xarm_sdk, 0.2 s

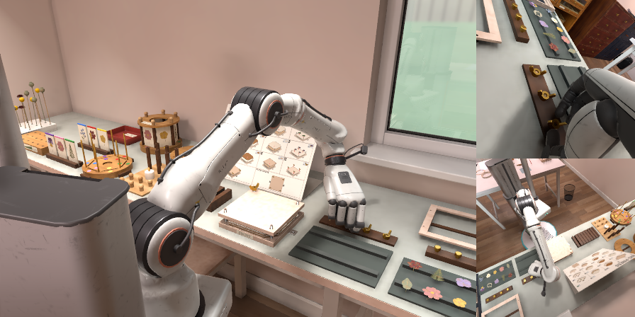R 586 -353 6, 0 1 -100, -90 -44 0, 12, tips 24 43 154, 25 90 156, 9 61 105, -14 57 94, -30 55 85. Base. Camera -449 -326 664, 88 27 -39, 29 -96 -2
arm.set_servo_cartesian([586.2, -353.0, 6.5, -179.8, 0.4, -63.7])
arm.set_gripper_position(74)
arm.move_thumb(23.9, 42.6, 154.5)
arm.move_index(24.6, 90.2, 156.4)
arm.move_middle(8.8, 61.5, 105.1)
arm.move_ring(-13.8, 57.0, 93.8)
arm.move_little(-30.4, 55.2, 84.6)
base.move(0.0, 0.0, 0.0)

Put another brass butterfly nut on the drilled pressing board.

arm.set_servo_cartesian([586.2, -353.0, 6.3, -179.8, 0.4, -63.7])
arm.set_gripper_position(31)
arm.move_thumb(24.9, 47.6, 154.5)
arm.move_index(25.6, 85.2, 156.4)
arm.move_middle(8.9, 61.9, 105.1)
arm.move_ring(-13.9, 57.1, 93.9)
arm.move_little(-29.5, 55.4, 84.4)
base.move(0.0, 0.3, 0.0)
